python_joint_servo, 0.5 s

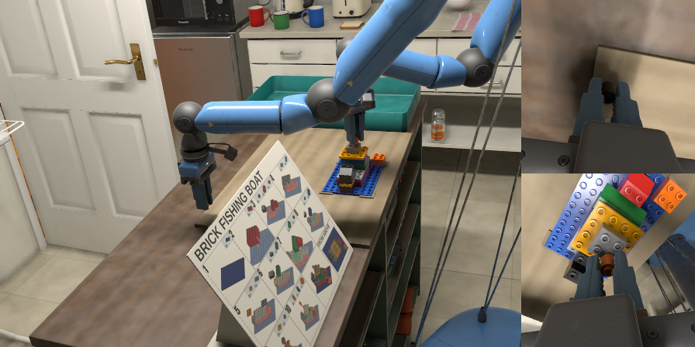R joints -55 22 90 0 -112 73, 354 177 998, 0 0 -100, -31 -95 0, 15. L joints 39 34 58 0 -92 -12, 512 561 928, 0 0 -100, 45 -89 0, 14. Torso joints 793. Base. Camera -580 1247 1657, 69 -55 -46, -67 -74 -11
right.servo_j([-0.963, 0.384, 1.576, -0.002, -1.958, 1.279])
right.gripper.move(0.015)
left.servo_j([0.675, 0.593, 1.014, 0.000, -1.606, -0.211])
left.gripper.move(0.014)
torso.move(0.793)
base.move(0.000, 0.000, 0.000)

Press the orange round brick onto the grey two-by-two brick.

right.servo_j([-0.963, 0.379, 1.572, -0.001, -1.948, 1.281])
right.gripper.move(0.000)
left.gripper.move(0.000)
